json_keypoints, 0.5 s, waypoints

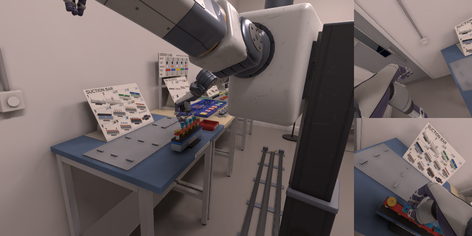R 424 -65 996, 0 0 -100, 98 19 0, 3, tips 15 38 124, 24 56 125, 6 56 125, -10 40 65, -21 39 59. L 353 354 1378, 0 0 -100, -88 -48 0, 96, tips 15 12 123, 21 -106 124, 4 -106 125, -13 -107 122, -28 -104 102. Base. Camera -115 624 1257, 62 -74 -28, -77 -64 1
{"right": {"points": [423.7, -64.5, 1115.7, 412.2, -66.9, 995.7, 435.1, -62.4, 995.7], "thumb": [15.2, 37.7, 124.0], "index": [23.6, 56.1, 125.0], "middle": [6.3, 56.0, 124.8], "ring": [-9.7, 40.3, 65.4], "little": [-21.3, 39.4, 58.9]}, "left": {"points": [353.1, 353.8, 1497.9, 302.4, 325.8, 1377.9, 404.2, 381.3, 1378.0], "thumb": [15.0, 12.0, 123.1], "index": [21.1, -105.7, 124.2], "middle": [4.0, -106.2, 125.3], "ring": [-12.5, -106.9, 121.5], "little": [-28.1, -104.4, 102.2]}, "base": [0.0, 0.0, 0.000]}

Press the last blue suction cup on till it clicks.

{"right": {"points": [425.1, -63.1, 1103.5, 413.3, -65.4, 983.5, 436.6, -60.9, 983.5], "thumb": [15.3, 37.2, 124.2], "index": [23.5, 56.0, 125.7], "middle": [6.2, 55.9, 124.8], "ring": [-9.8, 40.4, 65.7], "little": [-21.0, 39.5, 59.2]}, "left": {"points": [353.1, 353.3, 1497.9, 302.4, 325.3, 1377.9, 404.3, 380.9, 1377.9]}, "base": [0.1, -0.1, 0.000]}
